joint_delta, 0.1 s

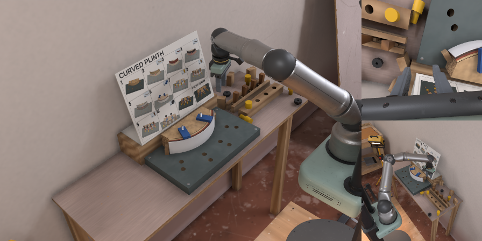R joints 124 -49 107 91 48 76 -43, 572 108 1014, 0 1 -100, -33 94 1, 39. Torso joints 506. Base. Camera -337 1166 1958, 58 -52 -63, -71 -70 -7

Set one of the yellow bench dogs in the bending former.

R573492509492500498459500 B500500500
